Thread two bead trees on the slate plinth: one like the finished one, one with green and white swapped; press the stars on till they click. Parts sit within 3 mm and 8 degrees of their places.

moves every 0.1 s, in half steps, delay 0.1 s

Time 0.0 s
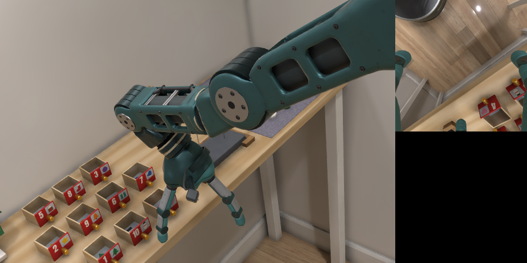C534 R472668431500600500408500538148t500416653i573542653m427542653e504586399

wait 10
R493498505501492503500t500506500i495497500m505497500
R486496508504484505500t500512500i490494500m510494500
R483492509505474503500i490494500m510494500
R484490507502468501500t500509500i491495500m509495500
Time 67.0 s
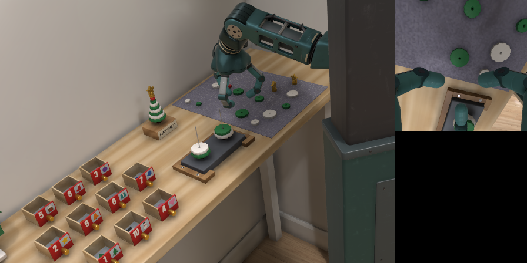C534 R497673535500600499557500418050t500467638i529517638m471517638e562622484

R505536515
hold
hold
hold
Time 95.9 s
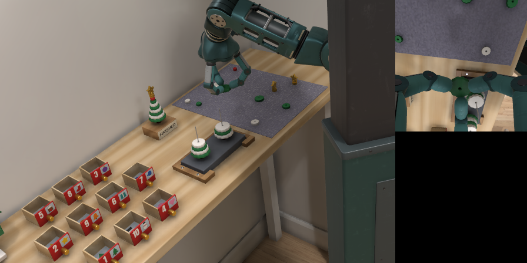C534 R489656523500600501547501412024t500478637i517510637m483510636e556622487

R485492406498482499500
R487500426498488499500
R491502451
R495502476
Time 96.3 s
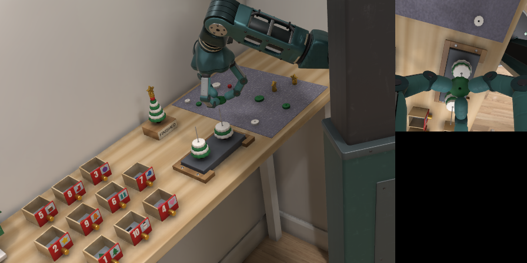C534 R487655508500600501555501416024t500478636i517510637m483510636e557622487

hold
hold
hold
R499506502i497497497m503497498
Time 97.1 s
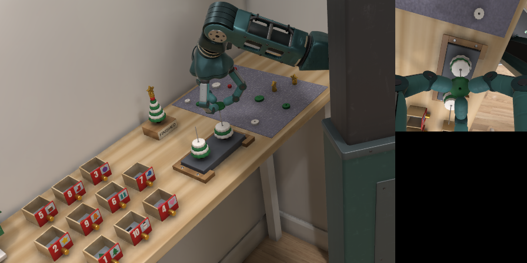C534 R486657507500600500555500416024t500478636i517510636m483510636e557622487

R500538500499500502500i498497499m501498499
R502550501i498497499m501498499
R502554501i498497499m501498499
R500540500i498497498m501498499
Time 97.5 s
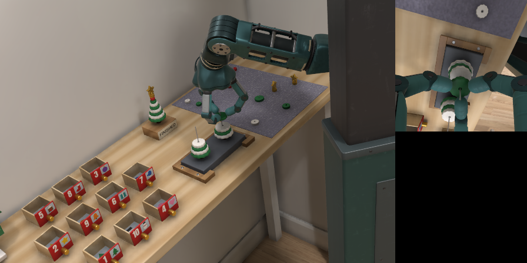C534 R486667507500600500555500416024t500478636i517510636m483510636e560622486

R500520500
R500506500
hold
R500500500i498497499m502498499
Ri498497499m502498499
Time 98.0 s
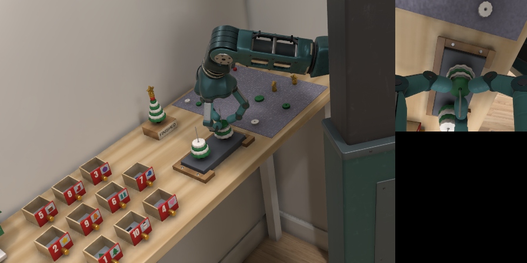C534 R486670507500600500555500416024t500478636i517510636m483510636e561622486

Ri498498499m501498499
Rt500501500i499499500m500499500
Rt500499500i501500500m499500500
Rt500498500i501501500m499501500
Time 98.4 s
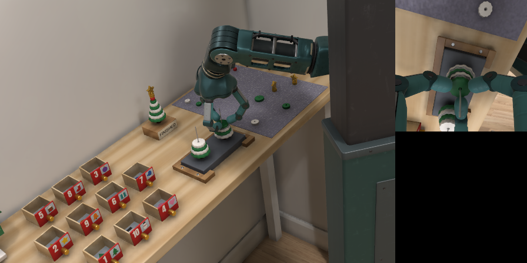C534 R486670507500600500555500416024t500478637i517510637m483510637e561622486

Rt500497500i502501500m498501500
Rt500494500i506504500m493504500
Ri507504500m493504500
hold
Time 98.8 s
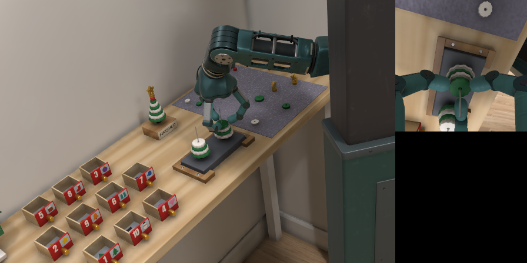C534 R486670507500600500555500416033t500474637i520512637m479512637e561622486

hold
hold
R500498500
R500482500500502500500
R501462503500504500500
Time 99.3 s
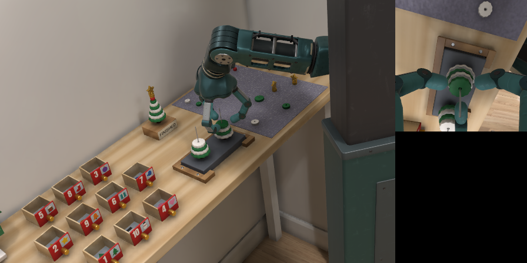C534 R486670507500600500555500416041t500471637i525514637m475514637e561622486

R504438509500510500500
R512426523500516500500
R524450551501520498500
R540488576501520498500
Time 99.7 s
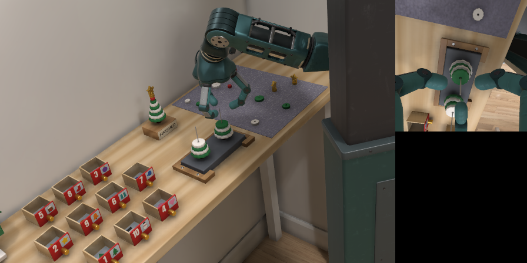C534 R487658509499600500549500413041t500471637i525514637m475514637e558622486

R546520589501520498500
R548534589500520500500
R546542586500520500500
R543546582500520500500
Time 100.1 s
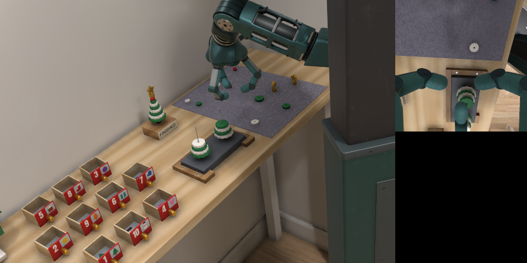C534 R497661528500600499534499406041t500471637i525514637m475514637e561622485

R543548582503520499500
R542548584503520499500
R541550581503520499500
R538550575502520501500
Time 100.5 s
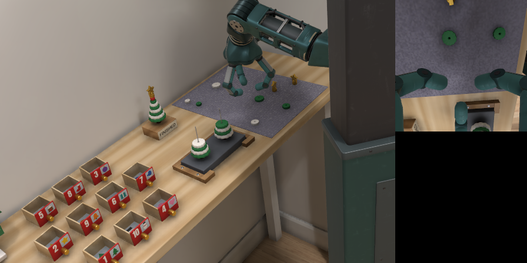C534 R506671544500600499520499402041t500471637i525514637m475514637e560622486

R528546553502514501500
R514540529503508499500
R503524511
R501508503
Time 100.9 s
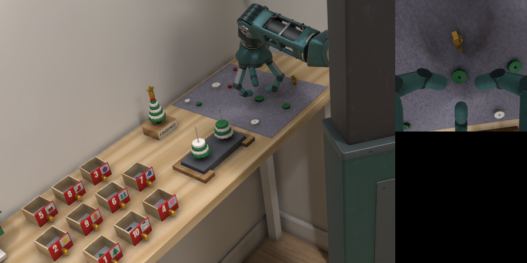C534 R511679554500600499512499401041t500471637i525514637m475514637e558622487

hold
R500500500500500500500
R500502500t500504500i497498500m503499500
R500514500t500507500i495497500m504497500
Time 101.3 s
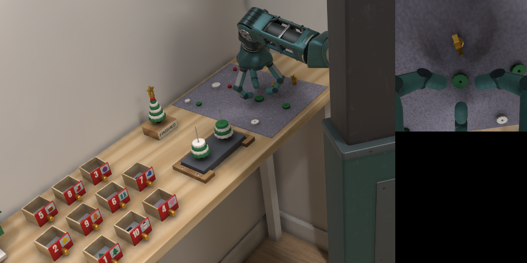C534 R511680554500600500511500401041t500471637i525514637m475514637e558622487

R501526498500502500500t500506500
R499524497t500504500i495497500m505497500
R498516499t500502500i495497500m505497500
Rt500502500i495497500
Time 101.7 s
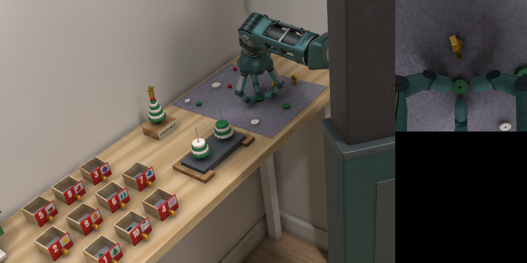C534 R511684554500600500510500401028t500478637i519511637m480511637e558622488

Rt500503500i495497500m505497500
Rt500504500i495497500m505497500
Rt500504500i495497500
Rt500500499i498499498m502499498
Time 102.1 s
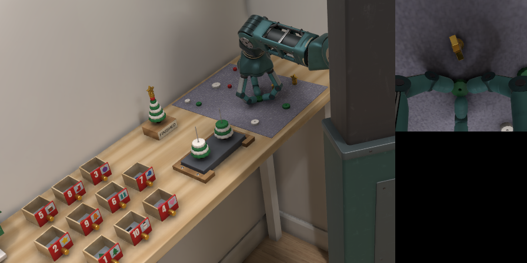C534 R511684554500600500510500401020t500480637i515509637m484509637e558622488

R501504498t500502497i496497496m504498496
hold
R500500500
R500486500t500502499m504498498
